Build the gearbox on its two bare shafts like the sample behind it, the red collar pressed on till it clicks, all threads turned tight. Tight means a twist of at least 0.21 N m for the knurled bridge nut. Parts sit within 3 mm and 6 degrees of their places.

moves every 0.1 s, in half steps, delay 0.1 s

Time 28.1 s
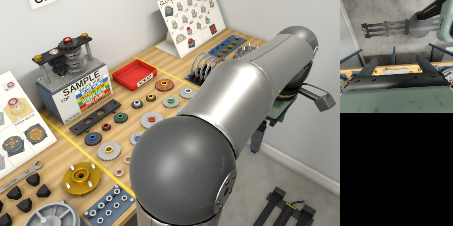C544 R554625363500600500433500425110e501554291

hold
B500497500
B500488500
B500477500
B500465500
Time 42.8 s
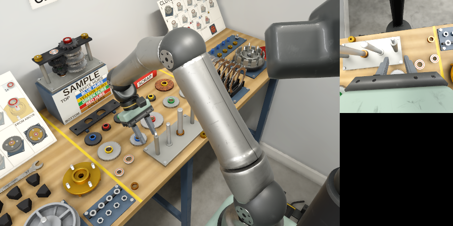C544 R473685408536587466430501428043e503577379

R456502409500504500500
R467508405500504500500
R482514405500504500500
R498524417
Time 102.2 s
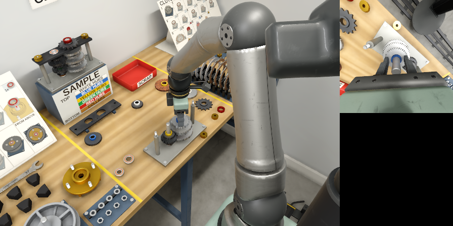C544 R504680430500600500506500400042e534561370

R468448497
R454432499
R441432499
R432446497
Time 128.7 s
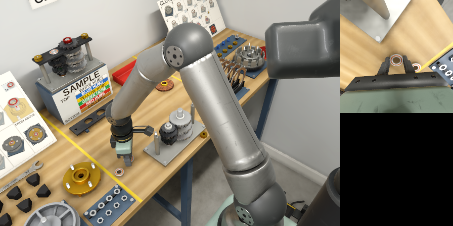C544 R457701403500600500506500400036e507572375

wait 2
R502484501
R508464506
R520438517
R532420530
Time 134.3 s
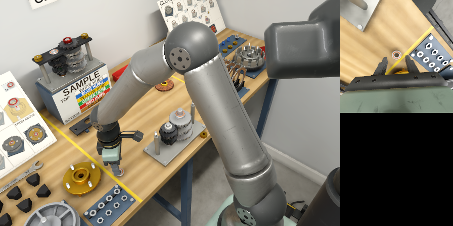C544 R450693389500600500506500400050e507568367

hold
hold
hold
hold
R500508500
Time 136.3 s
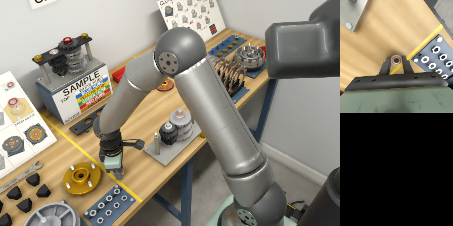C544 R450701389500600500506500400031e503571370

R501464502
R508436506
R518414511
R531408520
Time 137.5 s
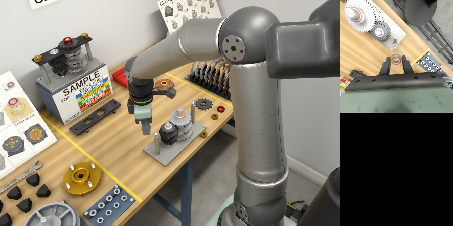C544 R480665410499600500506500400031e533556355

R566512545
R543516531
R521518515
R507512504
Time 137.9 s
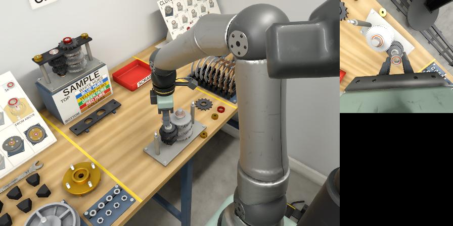C544 R493668418500600500506500400031e535557358

hold
R500500500
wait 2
R498506501
R499512502
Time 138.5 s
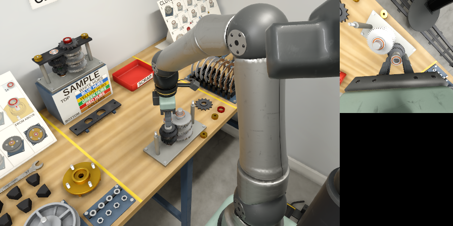C544 R493669419500600500506500400031e534557359

R501516502
R500518500
R499518498
R500516500500500500514
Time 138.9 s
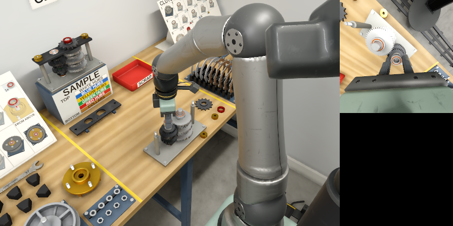C544 R493672419500600500506500400031e533558361

hold
R500502500
hold
hold
hold
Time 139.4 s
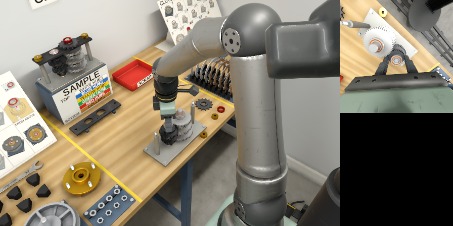C544 R493674419500600500506500400045e533558362

R490488501
R476476503500496500500
R454468507500490500500
R436466517500486500527
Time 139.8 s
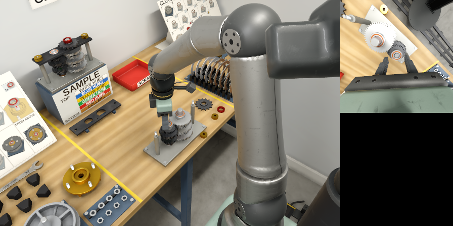C544 R488670419500600500509500400045e532558361

R421478528500480500500
R415496538500476500500e467528556
R413510545500474500500
R412516549500472500500
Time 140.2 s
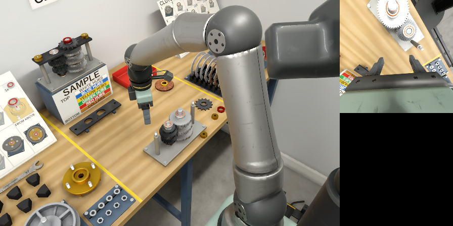C544 R469667427500600500526500404072e525564372

R411522550500470500500
R412526549501470502500
R414528549502470501500
R414530549502470501500
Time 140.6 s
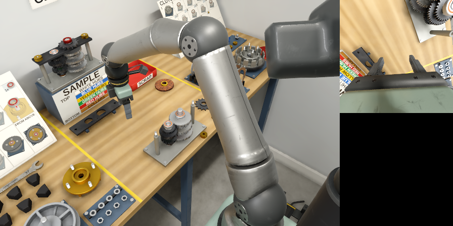C544 R449673438500600500548500412072e512576386

R414534549500470500500
R419536549500472500500
R419540549501474502500
R420542547501476502500
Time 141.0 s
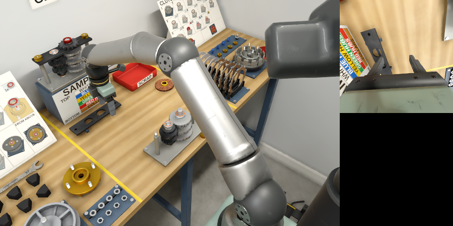C544 R431681449501600499566499425072e499596396

R431544542502480501500
R445542531502484501500
R468534520
R486524510
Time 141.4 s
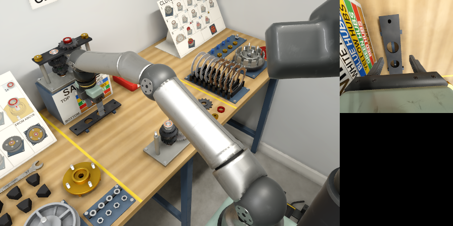C544 R419690456500600500575500433072e488615400

R495510504
R498504501500500500500
hold
R500500500
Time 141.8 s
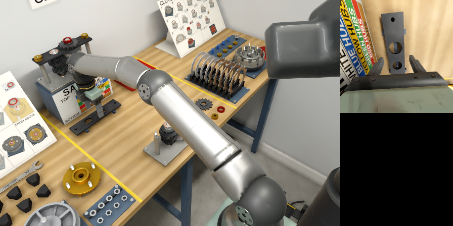C544 R418691456500600500575500433072e487617400

hold
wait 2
R500508500
R500518500
R498526501
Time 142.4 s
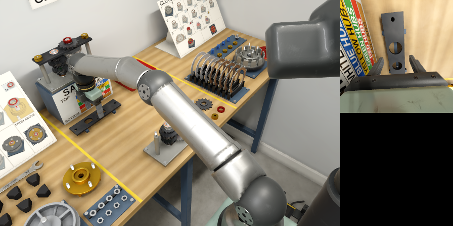C544 R418693456500600500575500433072e487618401

R498528501
R499526498
R502520499
R500510500
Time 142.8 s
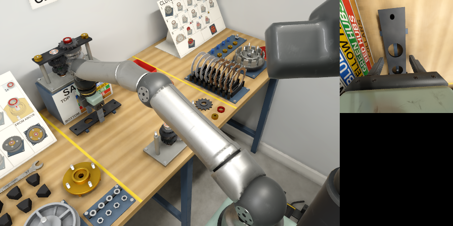C544 R418699456500600500575500433072e487620401

hold
R500500500
R500500500500500500468
hold
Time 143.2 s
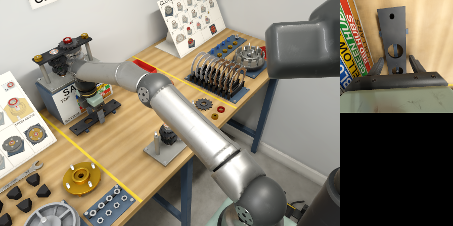C544 R418699456500600500575500433070e486620401

hold
hold
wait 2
R508486498
R519470494
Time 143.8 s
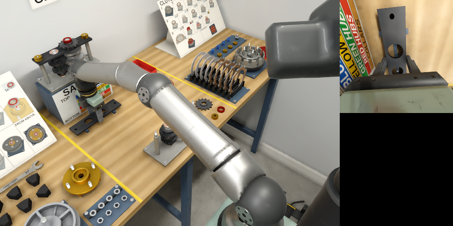C544 R418699456500600500575500433054e487619401

R542454485
R563444475
R581442469
R586446468
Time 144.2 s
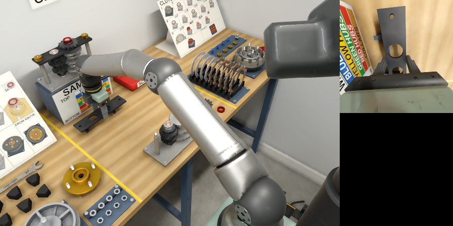C544 R429689452500600500575500433054e499599399

R588452467
R590452467
R590454467
R588456467
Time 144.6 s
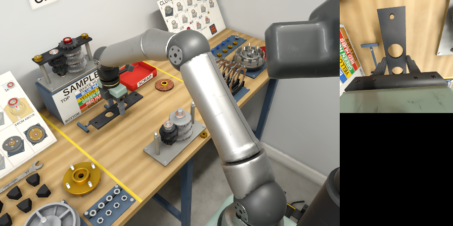C544 R449678445500600500574500433054e514580391

R588456467
R590458465
R593466464
R593472464
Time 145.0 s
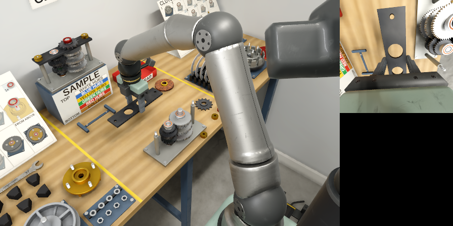C544 R469669437500600500575500433054e528567379

R593476464
R593478464
R584484466
R571490472
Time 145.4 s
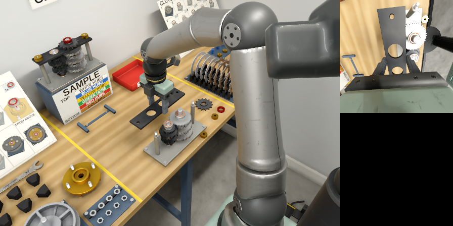C544 R490665429500600500575500433054e538559366

R549500481
R528506489
hold
R502500499
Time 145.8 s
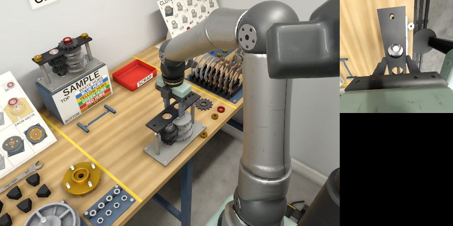C544 R499665425500600500575500433054e540557361

hold
hold
hold
R501508502
R499516502
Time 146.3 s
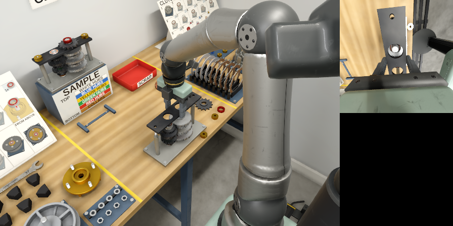C544 R499666426500600500575500433054e540557362

R498520501
R500518500
R500518500
R500518500
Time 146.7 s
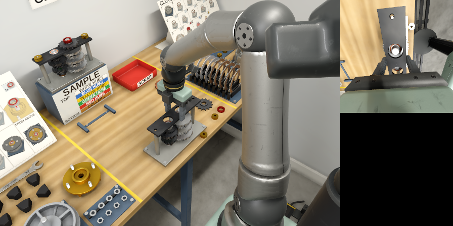C544 R499670426500600500574500433054e539558365

R500516500
R500516500
R500516500
R500516500500500500514
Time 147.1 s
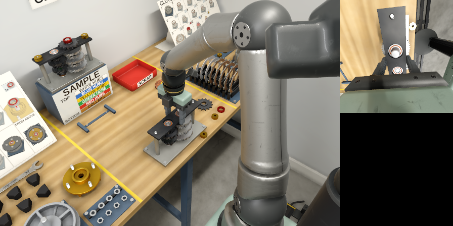C544 R499674426500600500575500433054e539559367

hold
hold
hold
hold
hold
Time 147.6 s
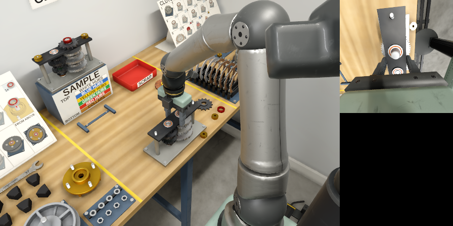C544 R499675426500600500575500433065e539559368

hold
hold
R502486501
R506470507
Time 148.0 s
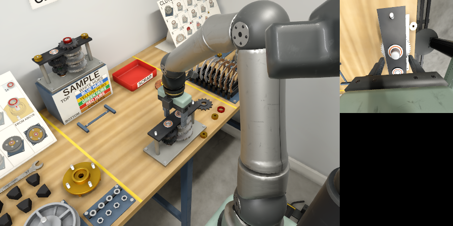C544 R499674426500600500575500433068e539559367

R522462525
R541464546500500500482
R558478566
R563492579
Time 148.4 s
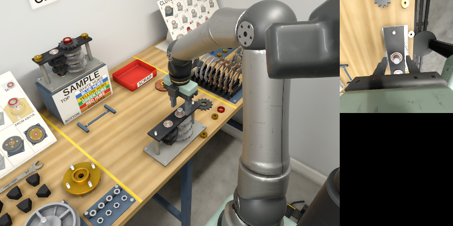C544 R508667435500600500575500433050e542559368

R564506587e527524556
R562518588
R556532588
R547544586
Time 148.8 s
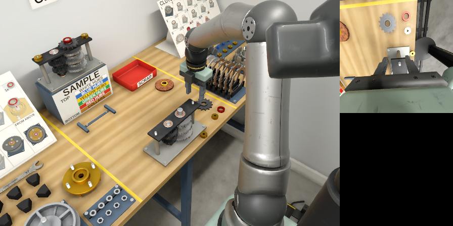C544 R521671455500600500575500433050e547566382

R541558582
R536566573
R527572556
R518570538
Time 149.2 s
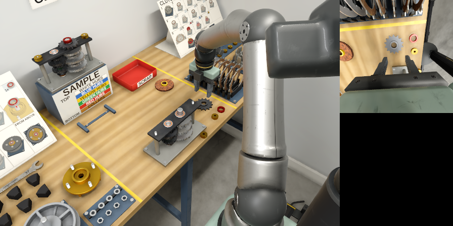C544 R529685471500600499575499433050e550578398

R508552520
R502532508
R500514500
hold
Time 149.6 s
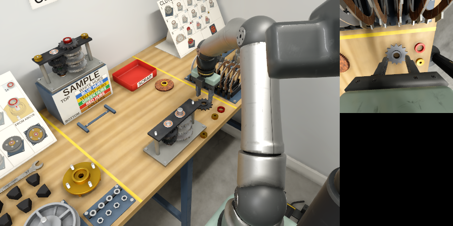C544 R530693474500600500575500433050e550583402

hold
hold
hold
R498514501
R498528501
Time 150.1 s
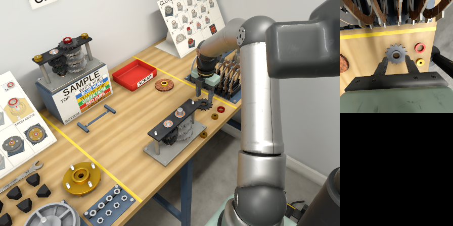C544 R530694474500600500575500433050e550583403

R500532500
R499526498
R500514500
R500506500
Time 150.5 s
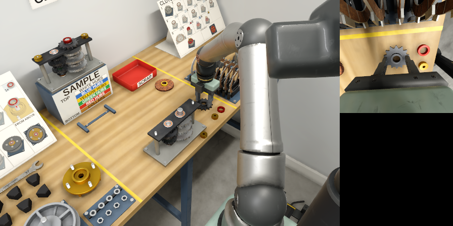C544 R530700474500600500575500433050e550586405

hold
R500500500500500500472
hold
hold
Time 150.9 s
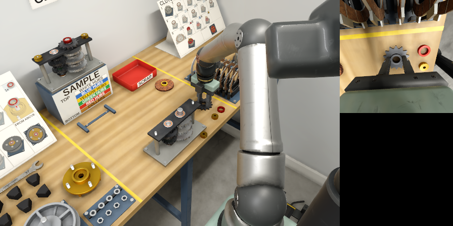C544 R530700474500600500575500433033e550586405

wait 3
R499482498
R499462496
R496434493
R490410486
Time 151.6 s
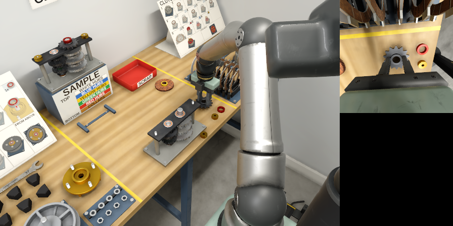C544 R530694473500600500575500433033e550582401

R483402472
R475406459
R465416448
R460428437
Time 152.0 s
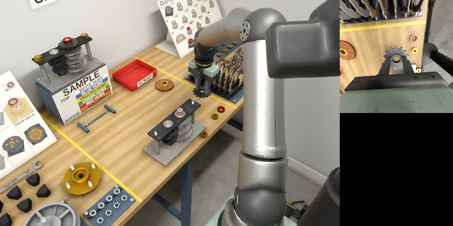C544 R525673466500600501575500433033e548570388

R455442426
R449454419
R445468414
R447480414
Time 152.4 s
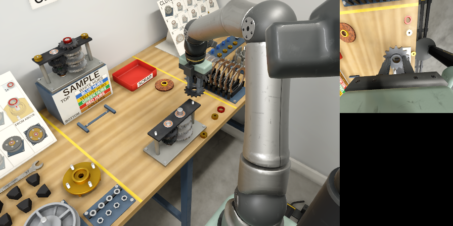C544 R515661449500600501575500433033e544561372

R449492421
R457500434
R472508456
R487514477
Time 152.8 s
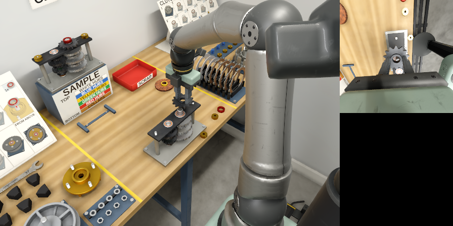C544 R505660432501600500575500433033e542557363

R495510491
hold
hold
hold
